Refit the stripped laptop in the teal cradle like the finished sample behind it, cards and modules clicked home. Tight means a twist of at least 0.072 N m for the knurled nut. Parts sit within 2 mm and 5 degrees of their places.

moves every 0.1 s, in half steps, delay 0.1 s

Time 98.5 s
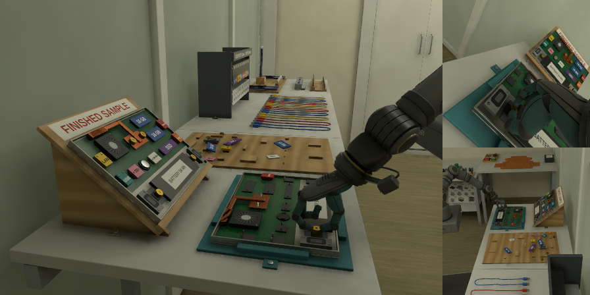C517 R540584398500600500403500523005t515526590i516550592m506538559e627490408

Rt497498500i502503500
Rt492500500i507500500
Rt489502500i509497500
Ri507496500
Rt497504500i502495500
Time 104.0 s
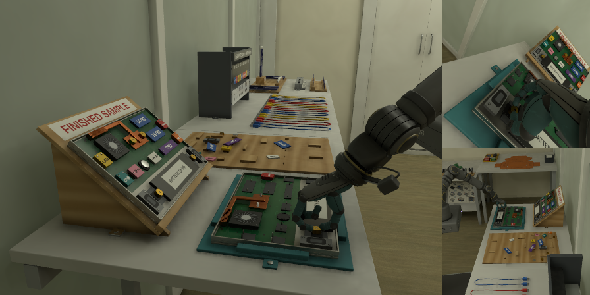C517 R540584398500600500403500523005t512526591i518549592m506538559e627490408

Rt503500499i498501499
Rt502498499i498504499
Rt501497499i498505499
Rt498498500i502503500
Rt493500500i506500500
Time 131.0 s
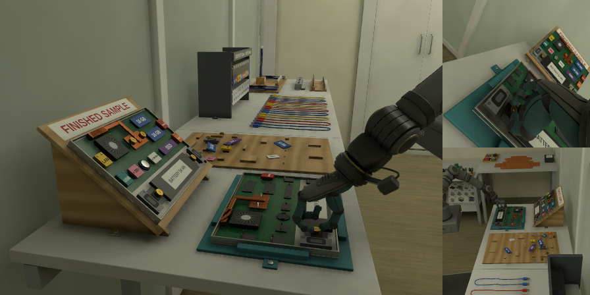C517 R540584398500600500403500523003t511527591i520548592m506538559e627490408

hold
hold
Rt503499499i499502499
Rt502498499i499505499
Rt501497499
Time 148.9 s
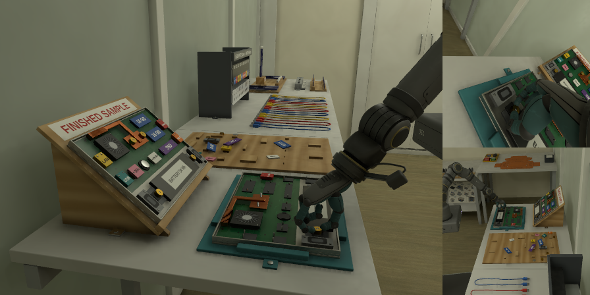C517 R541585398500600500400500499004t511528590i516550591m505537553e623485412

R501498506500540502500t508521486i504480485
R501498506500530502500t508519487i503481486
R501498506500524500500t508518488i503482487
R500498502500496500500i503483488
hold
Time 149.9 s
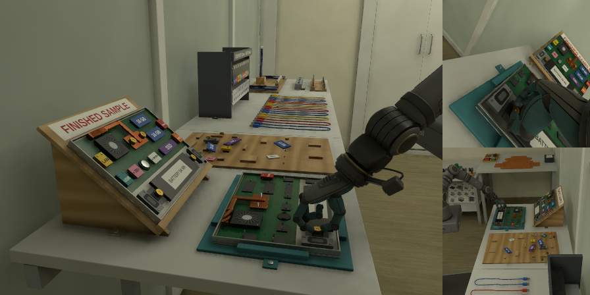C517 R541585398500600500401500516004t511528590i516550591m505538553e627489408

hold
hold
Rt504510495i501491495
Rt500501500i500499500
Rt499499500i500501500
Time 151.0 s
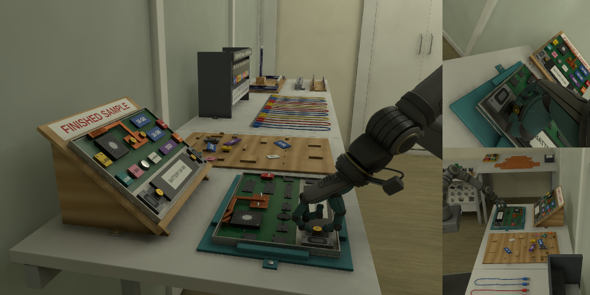C517 R541585398500600500401500516013t512521590i515557592m505537554e627489408

Rm500500505
Rm500500504
Rt501500500m500500504
R498496502
R498490502
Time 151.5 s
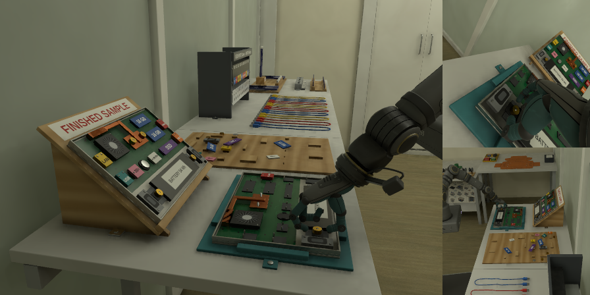C517 R541585398500600500401500516019t514518590i514561592m505537562e627489408

R498478504
R499464510500502500500
R499452524500506500500
R499450546500514500500
R496454575500522500500
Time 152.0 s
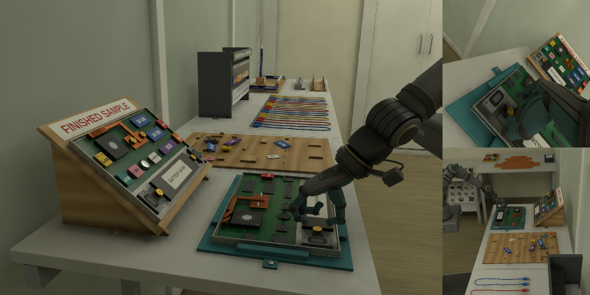C517 R541579400500600500402500517018t514518590i514561592m505537562e629484409

R496468607500532500500
R493480638500540500500
R492490662500548500500
R491494676500552500500
R492494684500556500500
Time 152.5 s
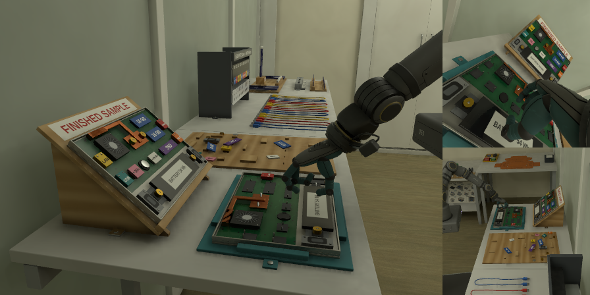C517 R540574422500600500408500539018t514518590i514561592m505537562e626480413

R492496686500556500500
R492496688500558500500
R492496688500558500500
R492496688500556498500
R492496688500556500500
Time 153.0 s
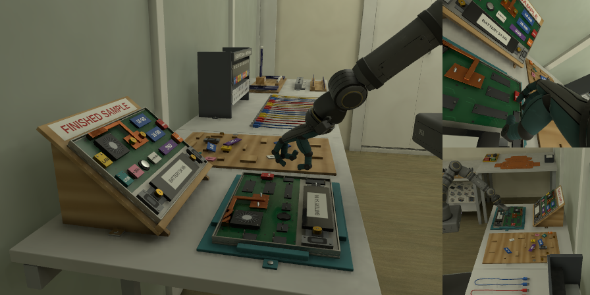C517 R538574457500600500429500570018t514518590i514561592m505537562e616480420

R492496688500556500500
R492496686500556500500
R492494682500554500500
R492496670500550500500
R494496648500544500500
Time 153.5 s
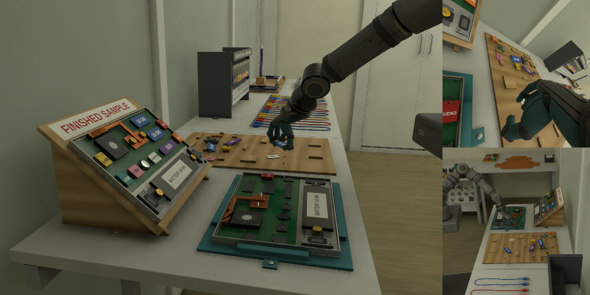C517 R537573492500600499459501591018t514518590i514561592m505537562e602484432

R497496619502536500500
R497498585502526500500
R498498555502516500500
R499500530
R500500514500504500500
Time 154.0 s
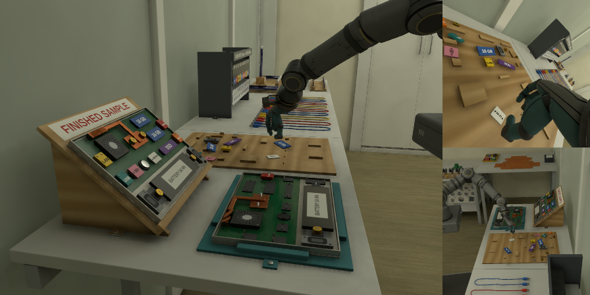C517 R536573511500600500478500598018t514518590i514561592m505537562e596489440

hold
hold
hold
R500506500
R502516500
R502532500
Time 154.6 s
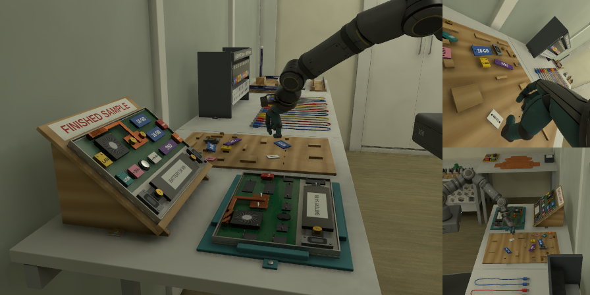C517 R536573512500600500479500598018t514518590i514561592m505537562e596489441

R502546500500500502500
R502554500
R500558498
R502556498
R500550500
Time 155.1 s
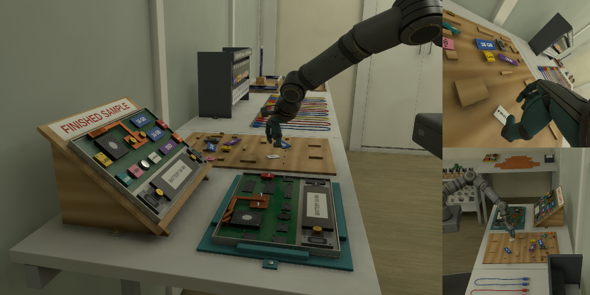C517 R536582512500600500479500598018t514518590i514561592m505537562e594495441

R500542500
R500532500
hold
hold
hold
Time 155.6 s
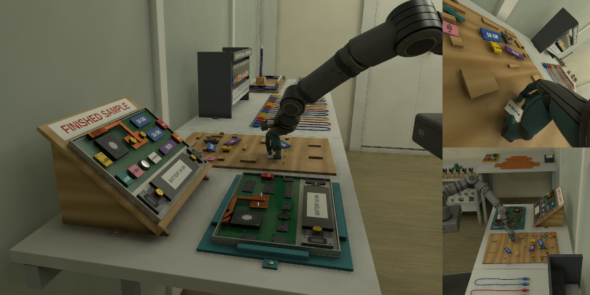C517 R536589511499600500479500598018t514518590i514561592m505537562e592499442

Ri499500500
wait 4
R502502502
hold
hold
hold
R500500500t500502500i500497500
Rt500505500i500495500
hold
Ri500495500
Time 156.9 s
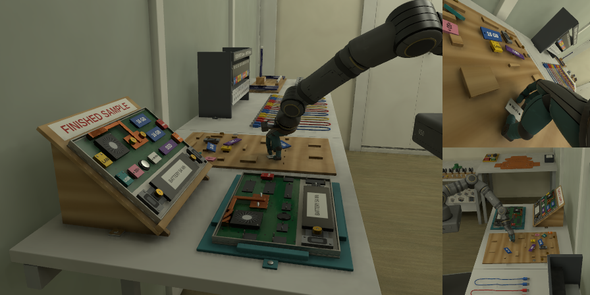C517 R537589512499600500479500598014t514521590i514557591m505537562e592499441

Rt500502500i500495500
Rt500499500i500499500
R500502500t500501499i500498499m500500498
Rm500500497
Rt501504499i501496499
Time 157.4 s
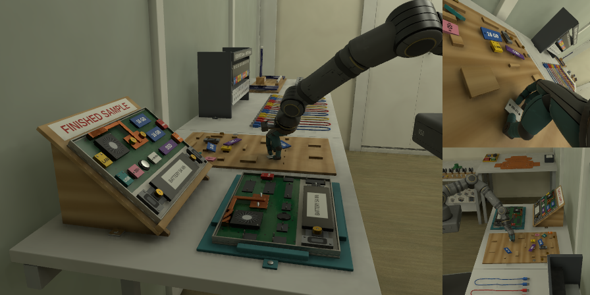C517 R536589511499600500479500598011t514522590i515555591m505537561e592499441

Rm500500498
Rm500500498
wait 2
R500492502
R500484500
R500466496500498500500
R498454486500494500500t500505498i500494497m500500499
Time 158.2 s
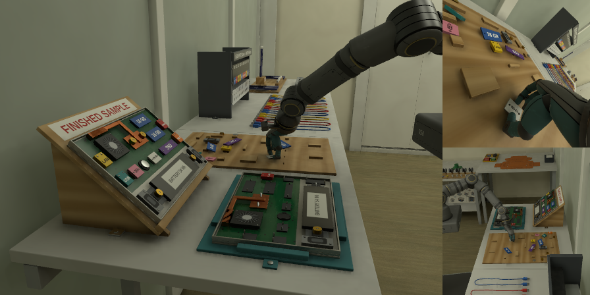C517 R537588511499600500479500598011t515522591i515555592m505537558e593497441

R498446464500486500500
R497450438500476500500t500506498i501493497m500500498
R495462400498462502500t500507497i501492497
R496476370498450502500
R495486342498440502500t501509496i502491496m500500498
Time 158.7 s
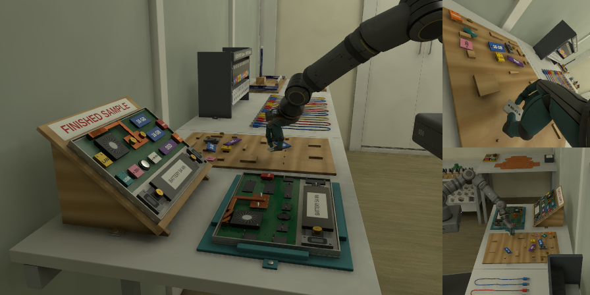C517 R536579501499600500466500594011t515522591i514554592m505537556e599488435

R493490324498434502500
R491494312496430502500
R491494310496428502500t500510496i501490495m500501498
R493496308496426502500
R493494308496426502500
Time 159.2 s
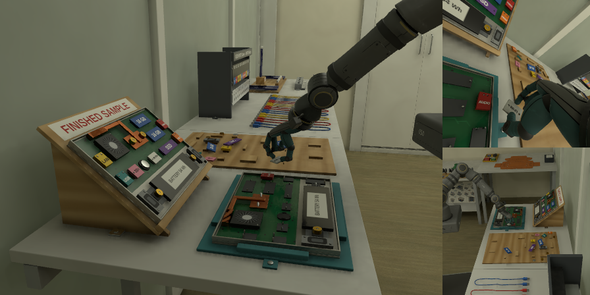C517 R534578467498600498429500571011t515523591i514554592m505538553e610479426

R492494316494430503500
R491494328494436503500
R494500356494444501500
R495506384496456500500
R495520422496470500500
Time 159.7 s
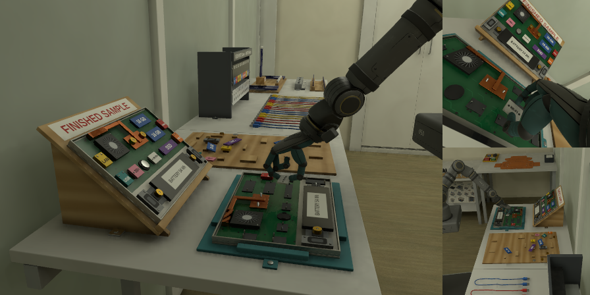C517 R532577434498600494406500534011t515523591i514554592m505538553e614475425

R497530452498482500500
R500536478
R499532492
R500522500
hold
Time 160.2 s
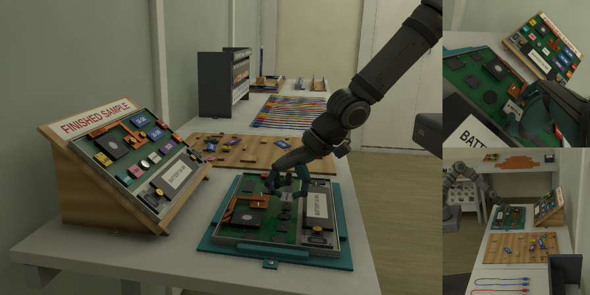C517 R532582426499600494403500524011t515523591i514554592m505538553e612479425

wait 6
R498498502
hold
hold
hold
R500500502498498500500
R500502502488494501500
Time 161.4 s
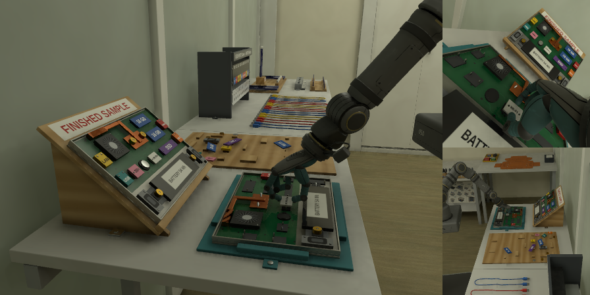C517 R532583426499600493403500524011t515523591i514554592m505538553e611479425

R500502502478492504500
R498498502478492504500
R498496500
R498498498
R500504500
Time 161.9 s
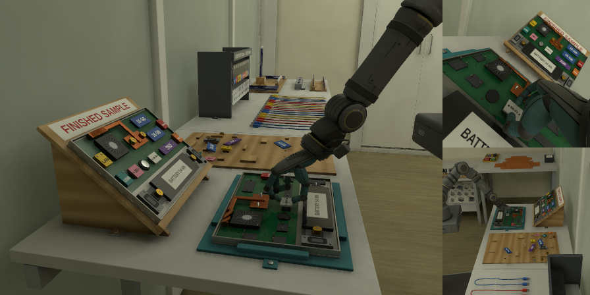C517 R532584426497599484402501520011t515523591i514554592m505538553e607475434

R500508500498500500500
R500510502
R500510502
R500510502
hold
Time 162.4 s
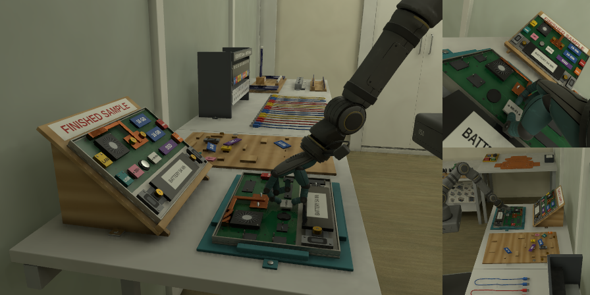C517 R532585426497598483402500520011t514523591i514554592m505538553e606476435

R500500502
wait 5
R500504502
R500510502t501515493i503486493
R500516502t501517492i503483491
R502520502t501518491
R500524500
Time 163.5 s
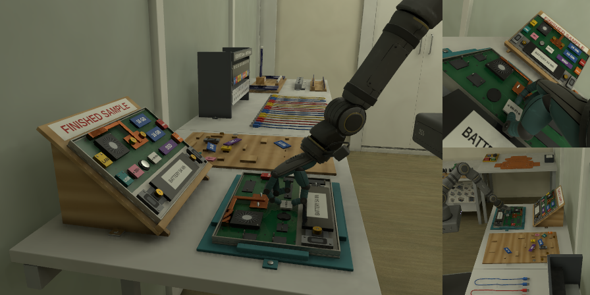C517 R532585426497598482402500520011t515522591i518554592m505538553e605477434

R502528500t500517492
R502528498
hold
R500528498
hold
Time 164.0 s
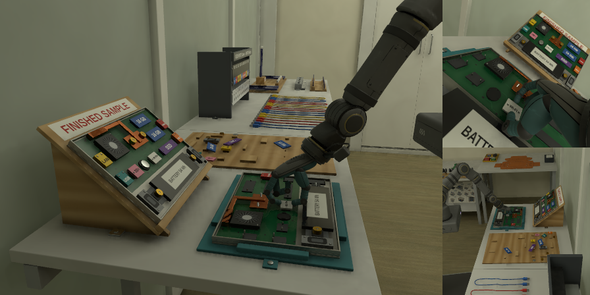C517 R532586426496598482402500521011t516522590i519554591m505538553e605477435

hold
hold
R500518496t500509497i499490496
R500510496t500501500i500499500
R500502496t500499500i500501500
R500496496t500498500i501502500
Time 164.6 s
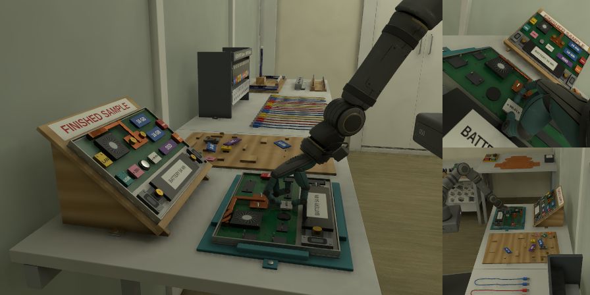C517 R532586426497598482402501521011t516522590i519554591m505538553e605477435

R500494496t500497500i501503500
R500494498t500496500i500503500
hold
R498496502t499499500i498502500m500499502
R494488503500500498500t499501500i497501500m500500505
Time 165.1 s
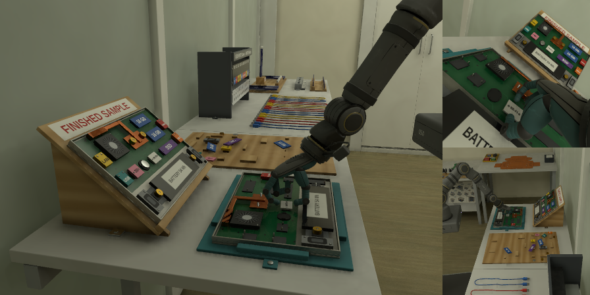C517 R532585426497598483402501520017t516518590i519558591m505538553e606476434

R488478503500500496500i497501500m500500505
R481458508499498492500t499501500m500500505
R475440515501494488500i498501500m500499504
R475430531500488484500m500499504
R482428552502478480500
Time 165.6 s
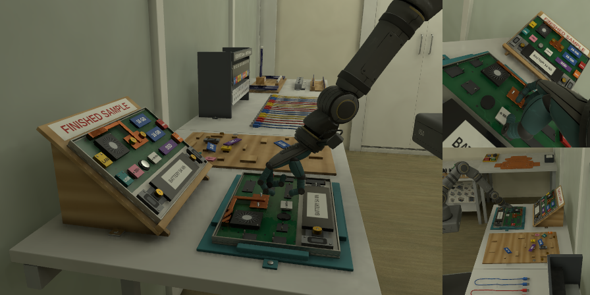C517 R529578427503598483402506518016t514520590i515559591m505537561e606472440

R495438583500466480500i499500500
R510448610500454480500
R531460633498444484500
R546466646499436488500
R567476654497432494500
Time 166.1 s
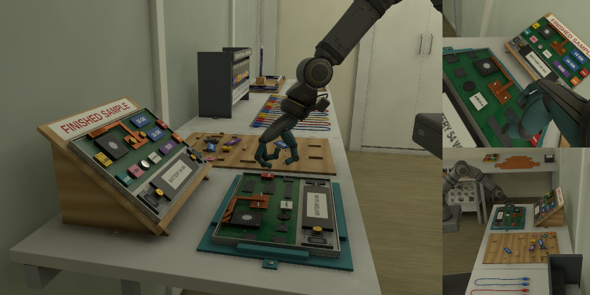C517 R532569447520597487402519490016t514520590i514559591m505537562e605466470

R584482656496432500500
R602492658495432509500
R616500656494432515500
R632508657494430519500
R642512653497430525500
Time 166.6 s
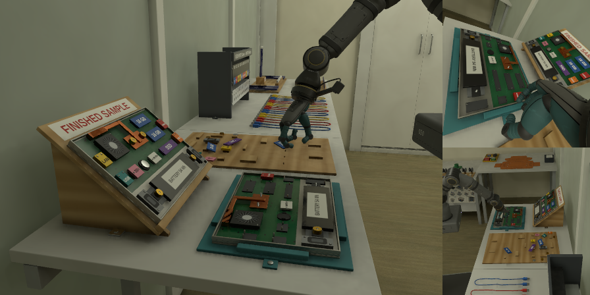C517 R551568477520598494415514449016t514520590i514559591m505537562e621468503

R649516651497432526500
R648520643499436528500
R637520626499444528500
R620520606501452526500
R593518578500464520500
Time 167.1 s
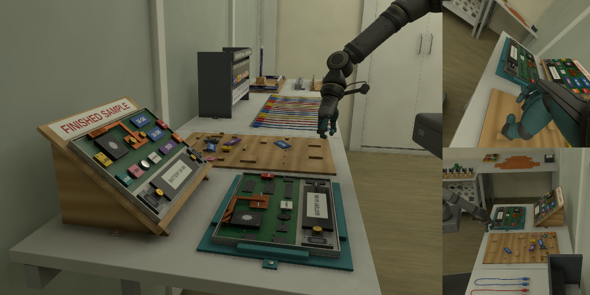C517 R577571503503600499441501419016t514520590i514559591m505537562e650476520

R564514553500474514500
R538508530
hold
R507502505
hold
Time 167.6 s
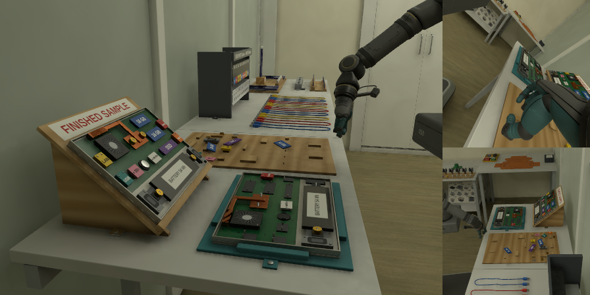C517 R585572510497600499451497413016t514520590i514559591m505537562e658479522

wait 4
R498500498
hold
hold
B501496497
B502484487
B504468474
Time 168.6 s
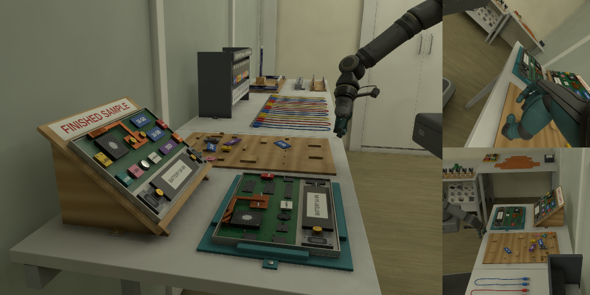C517 R585573511497600499450498413016t514520590i514559591m505537562e658479524

R499502506500500500500 B506454463
B507447457
B506447457
B505455463
B504469475
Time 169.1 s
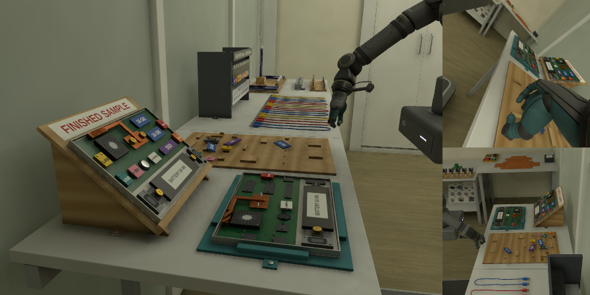C517 R592573547497600500439498421016t514520590i514559591m505537562e666479550

B503486488
B506498497
B514502501
B527501501
B538500500
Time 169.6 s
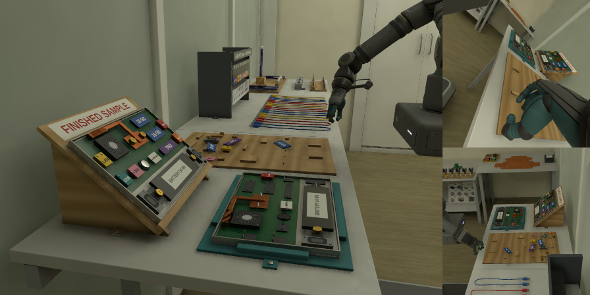C517 R591572555497600500437498423016t514520590i514559591m505537562e662479555

B548499500
B556500500
B563500500
B567500500
B570500500
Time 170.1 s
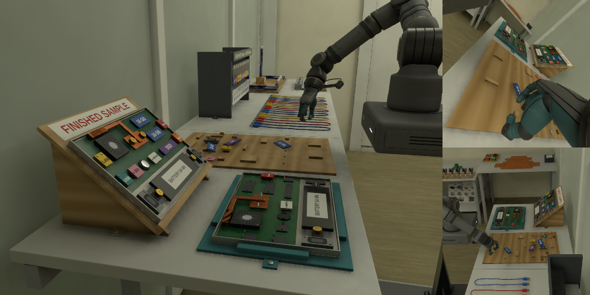C517 R564573561497600500437498423016t514520590i514559591m505537562e634479561

B570500500
B569500500
B565500500
B560500500
B553500500
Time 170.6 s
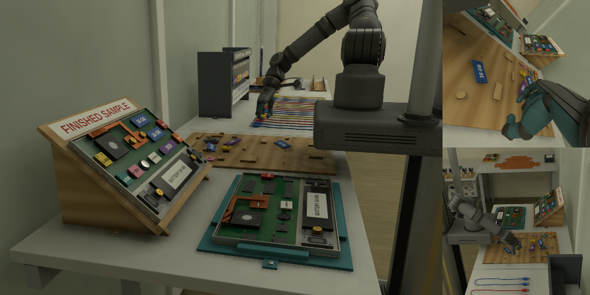C517 R530573570497600500437498423016t514520590i514559591m505537562e600479569

B545500500
B535500500
B523500500
B511500500
hold
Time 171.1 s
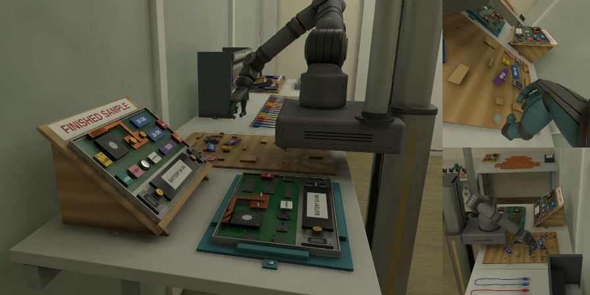C517 R511573574497600500437498423016t514520590i514559591m505537562e585479573

hold
hold
hold
R498506500500502500500
R498516500500504498500
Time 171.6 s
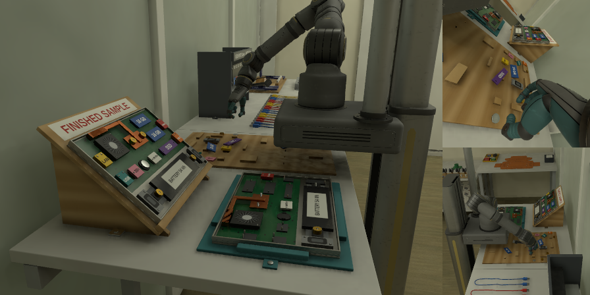C517 R511573574497600500437498423016t514520590i514559591m505537562e585479573

R498532500500506498500
R496546500500510496500
R496554502500510496500
R496558502502512496500
R498556502502510496500
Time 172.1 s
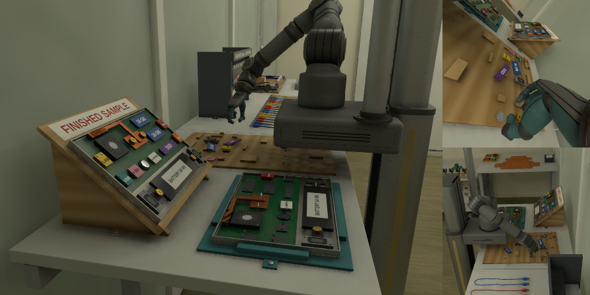C517 R511580574499600499433499426016t514520590i514559591m505537562e583483576

R498550500
R498540500
R498530498500502500500
R498520500
hold
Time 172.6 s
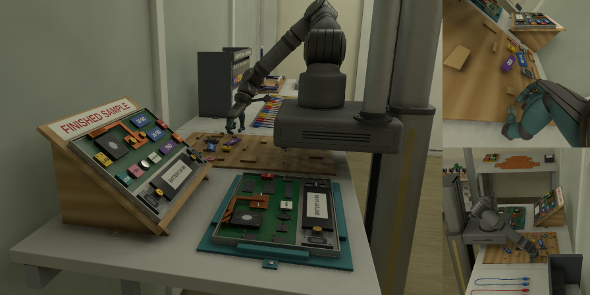C517 R511588574500600500430500429016t514520590i514559591m505537562e581488578

hold
hold
R500500500t500503500i500498500
Rt500505500i500496500
hold
Ri500496501
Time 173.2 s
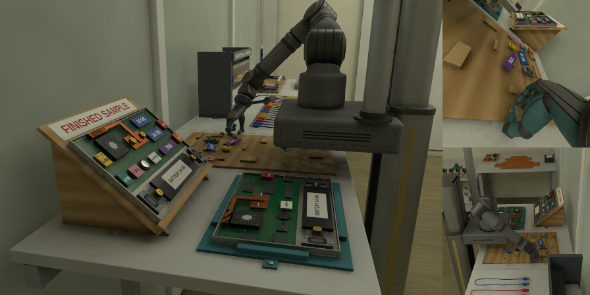C517 R511589574500600500430500429010t514523590i514556591m505537562e581488578

Ri500496501
Rt500501500i500495500
Rt500502500i501495500
Rt500499500i500499500
Rt500503498i500497498m500500499
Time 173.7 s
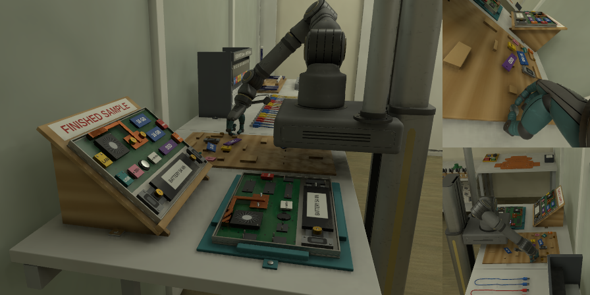C517 R511589574500600500430500429008t514524591i515552592m505537562e581488578

Rm500500498
Rt501504498i501496498m500500497
Rt501505498m500500497
Ri501494498m500500497
Rt501506498
hold
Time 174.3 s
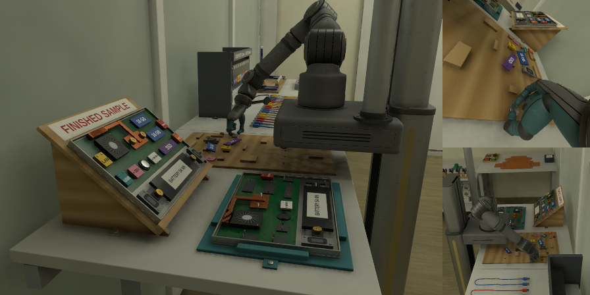C517 R511589574500600500430500429008t515524590i515552591m506537558e581488578

Rt500507497i501493497m500500498
Rt501508497i502492497m500500498
R498498500
R498492498t501509496i501491496m500501498
R496482496t501510495i501490495
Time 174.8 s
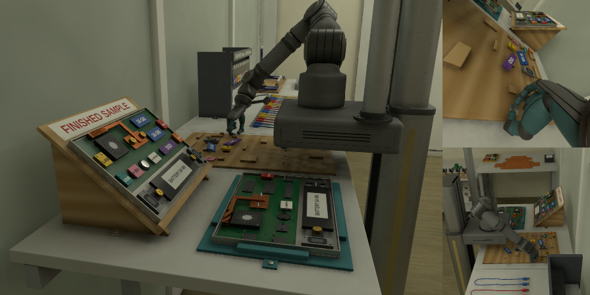C517 R511589574500600500430500429008t515524591i516552592m506537555e581488578

R491466489500498500500
R486450479500494500500
R483442454500486500500m500500499
R482442426500476498500
R481454385500462498500
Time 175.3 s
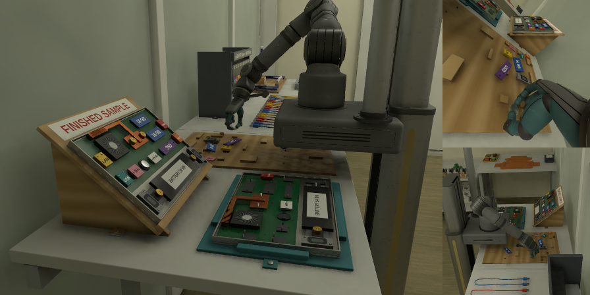C517 R509580569500600500434500425008t515524591i515552592m506538554e580481575

R484466353500450500500
R487478324498438500500
R489482306498432500500
R490486298498428498500
R493486293500426498500
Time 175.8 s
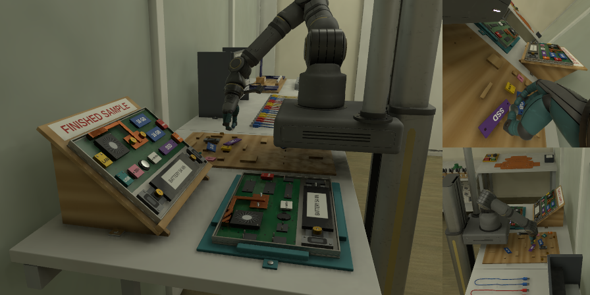C517 R505575537500600500467500406008t515524591i515552592m506538553e568476573

R498488295500426500500
R504490296498424500500
R508492298498426500500
R514494301498426498500
R521496305500426500500
